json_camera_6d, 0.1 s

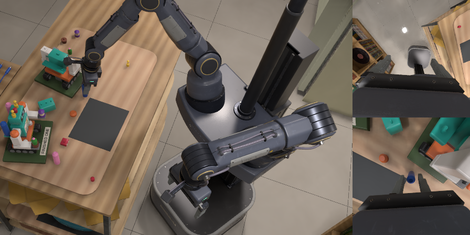R -365 -122 1609, -33 56 76, -25 -83 50, 36. L 24 222 1118, -13 54 83, -60 -71 36, 110. Base. Camera 2237, 13 -54 -83
{"right": {"position": [-0.365, -0.122, 1.609], "rotation": [-0.911, 0.029, -0.412, -0.253, -0.828, 0.500], "gripper": 0.036}, "left": {"position": [0.024, 0.222, 1.118], "rotation": [-0.787, 0.455, -0.416, -0.603, -0.710, 0.364], "gripper": 0.110}, "base": [0.000, 0.000, 0.000]}

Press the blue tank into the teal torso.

{"right": {"position": [-0.365, -0.120, 1.610], "rotation": [-0.911, 0.029, -0.412, -0.253, -0.828, 0.500], "gripper": 0.000}, "left": {"position": [0.024, 0.222, 1.118], "rotation": [-0.787, 0.454, -0.417, -0.603, -0.710, 0.363], "gripper": 0.110}, "base": [0.000, 0.000, 0.000]}
